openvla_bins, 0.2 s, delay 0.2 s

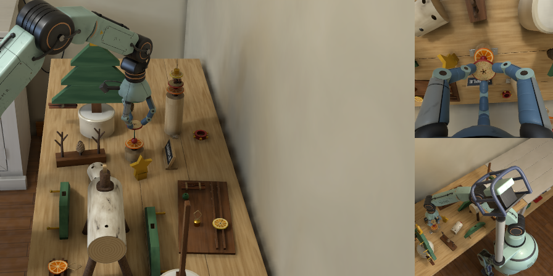R -221 -52 1827, -8 82 57, 42 -50 76, 35, tips 0 -24 145, 23 12 145, -22 13 145. Base. Camera 1147, 8 -82 -57

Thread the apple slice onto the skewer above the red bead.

128 128 128 128 128 128 37 128 128 128 128 128 128 128 128 128 128 128 128
